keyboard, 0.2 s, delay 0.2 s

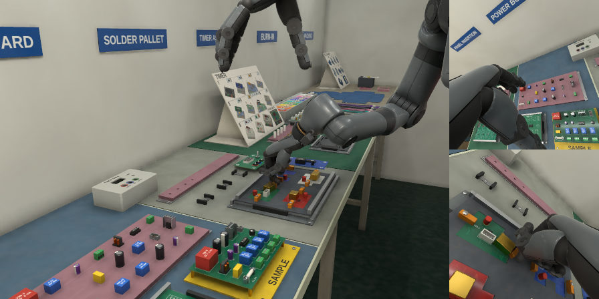R 140 371 917, 3 100 6, -85 0 53, 0, tips 43 82 86, 24 46 119, 6 36 73, -12 33 68. L 60 38 569, 0 100 0, 100 0 -3, 96, tips 17 13 122, 29 -106 123, 6 -107 125, -18 -107 121. Base. Camera 401, 0 30 96, 100 1 0

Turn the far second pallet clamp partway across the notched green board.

R> a6 f1 s1 index 1 4 2 L> d1
